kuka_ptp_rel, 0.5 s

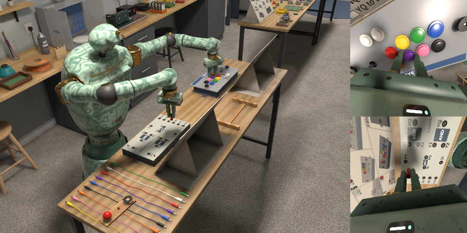R joints 121 10 -98 79 -107 106 -72, 545 -11 157, -1 1 -100, -96 -28 0, 13. L joints 97 85 -82 80 125 -110 -5, 447 605 73, -1 0 -100, -57 -82 1, 30. Torso joints 208. Base. Camera 1314 -1071 1035, -48 68 -56, 83 55 -5

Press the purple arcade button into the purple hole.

R: GRIP(0.2)
L: PTP_REL {A1 1.65, A2 0.78, A3 2.22, A4 13.44, A5 3.38, A6 -5.52, A7 15.56}
L: GRIP(43.9)
